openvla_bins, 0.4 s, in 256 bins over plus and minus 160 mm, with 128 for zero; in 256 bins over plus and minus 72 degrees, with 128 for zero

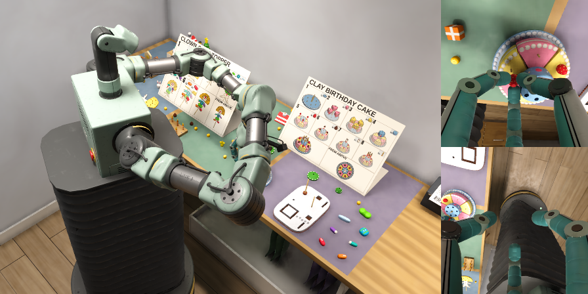R 85 52 1276, -4 73 69, -88 30 -37, 53, tips 0 -35 147, 30 17 147, -30 18 146. L 107 27 1673, 0 79 61, 100 -1 0, 9, tips 0 11 146, 12 -7 146, -10 -7 146. Base. Camera 2018, 4 -73 -68

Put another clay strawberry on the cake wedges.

128 128 128 128 128 128 95 128 128 128 128 128 128 128 128 128 127 128 129 128 128 128 0 128 128 128 128 128 128 128 128 128 128 128 128
